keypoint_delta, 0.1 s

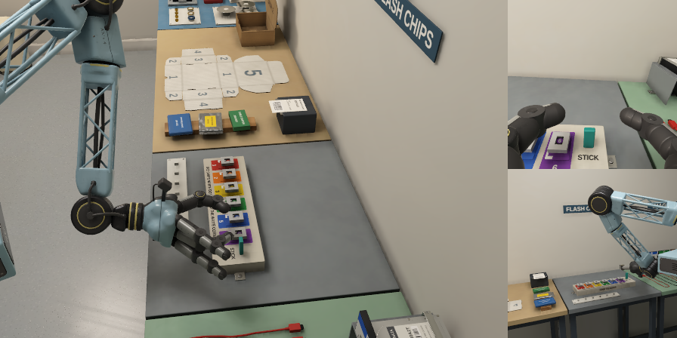R -58 757 762, 98 18 11, 11 -1 -99, 65, tips 0 -45 170, 30 124 158, 0 44 173, -30 122 159. Camera 899, 1 62 78, 100 -1 0

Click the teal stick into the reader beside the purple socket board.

R500493500500500505500500496t500498505i500500500m500502504r500502498
